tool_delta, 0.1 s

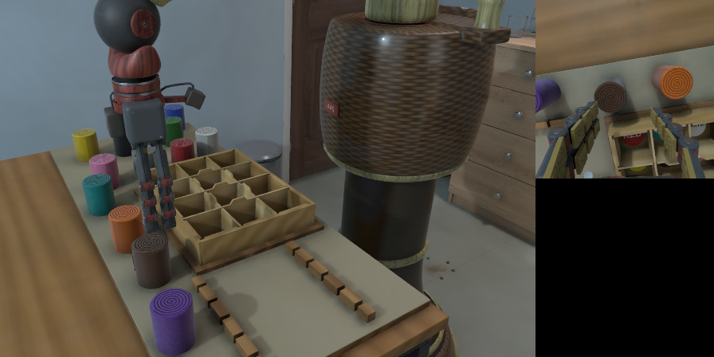R -181 361 619, 0 100 1, -42 -1 91, 74. Base. Camera 1257, 0 45 89, 100 0 0

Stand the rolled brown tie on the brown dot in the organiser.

R516480510501501501500 B500500500
